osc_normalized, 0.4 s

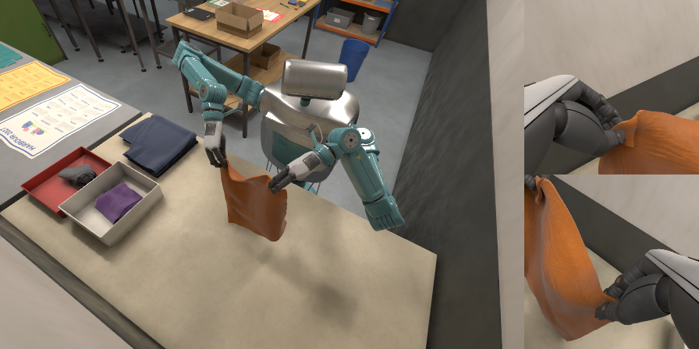R 520 -92 1064, 5 34 -94, 94 30 16, 0, tips 17 40 126, 23 52 126, 5 48 125. L 539 114 1137, 41 -43 -80, -89 1 -46, 1, tips 16 -42 123, 22 -59 126, 4 -58 125. Base. Camera 907 268 1684, -54 -29 -79, -55 83 7

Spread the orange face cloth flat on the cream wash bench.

[-0.106, -0.037, 0.109, 0.003, -0.090, -0.086, 1.00, 0.000, 0.000, 0.000, 0.000, 0.000, 0.000, 0.000, 0.000, 0.000, -0.148, 0.033, -0.092, 0.007, 0.054, -0.049, 1.00, 0.000, 0.000, 0.000, 0.000, 0.000, 0.000, 0.000, 0.000, 0.000, 0.000, 0.000, 0.000]
